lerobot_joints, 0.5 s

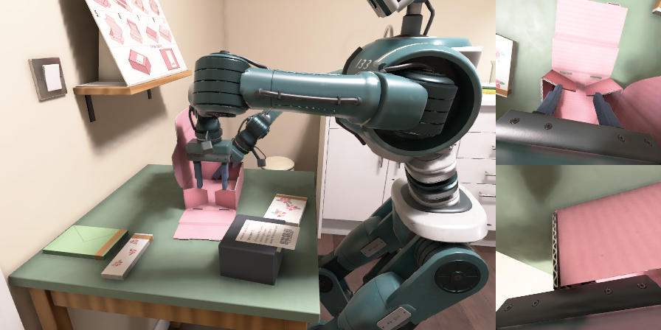R joints 73 40 -99 110 30 -63 80, 520 -119 804, 64 10 -76, -15 99 1, 9. L joints 98 19 -111 90 98 -72 -18, 472 55 852, 1 -1 -100, 100 7 1, 59. Torso joints 337. Base. Camera 186 785 1217, 23 -90 -37, -97 -24 -2
{"right_j1.pos": 73.4, "right_j2.pos": 39.9, "right_j3.pos": -99.2, "right_j4.pos": 110.0, "right_j5.pos": 29.8, "right_j6.pos": -63.1, "right_j7.pos": 80.1, "right_grip.pos": 9, "left_j1.pos": 98.0, "left_j2.pos": 19.2, "left_j3.pos": -110.7, "left_j4.pos": 89.5, "left_j5.pos": 98.2, "left_j6.pos": -71.9, "left_j7.pos": -18.4, "left_grip.pos": 53, "t1.pos": 337.1, "forward.pos": 0.0, "left.pos": 0.0, "turn_left.pos": 0.0}

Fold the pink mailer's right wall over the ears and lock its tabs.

{"right_j1.pos": 70.5, "right_j2.pos": 39.4, "right_j3.pos": -100.4, "right_j4.pos": 107.4, "right_j5.pos": 24.7, "right_j6.pos": -59.9, "right_j7.pos": 81.9, "right_grip.pos": 7, "left_j1.pos": 97.4, "left_j2.pos": 18.9, "left_j3.pos": -111.0, "left_j4.pos": 88.7, "left_j5.pos": 98.1, "left_j6.pos": -71.7, "left_j7.pos": -19.1, "left_grip.pos": 54, "t1.pos": 335.1, "forward.pos": 0.0, "left.pos": 0.0, "turn_left.pos": 0.0}
